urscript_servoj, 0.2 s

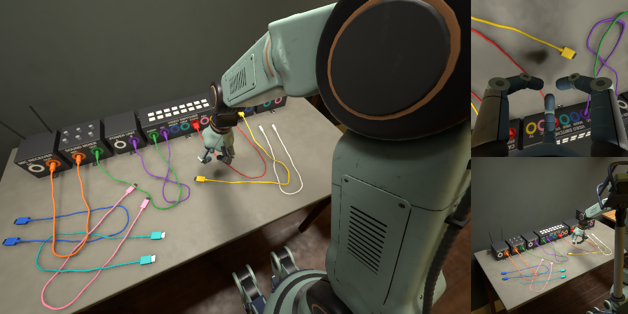R joints -6 8 113 15 39 -59, 437 90 83, 14 19 -97, 57 79 24, 23, tips 0 -19 133, 17 10 133, -17 10 133. Torso joints 166. Base. Camera 49 180 589, 56 -25 -79, -41 -91 0
servoj([-0.1028, 0.1468, 1.9722, 0.2540, 0.6841, -1.0325])
rq_move(214)
set_thumb([0.000, -0.019, 0.133])
set_index([0.017, 0.010, 0.133])
set_middle([-0.017, 0.010, 0.133])
set_torso([0.166])
set_base([0.000, 0.000, 0.0000])

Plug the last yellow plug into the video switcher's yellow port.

servoj([-0.1600, 0.1746, 2.0166, 0.2569, 0.6033, -1.0123])
set_middle([-0.017, 0.011, 0.133])
set_base([0.000, 0.000, -0.0003])
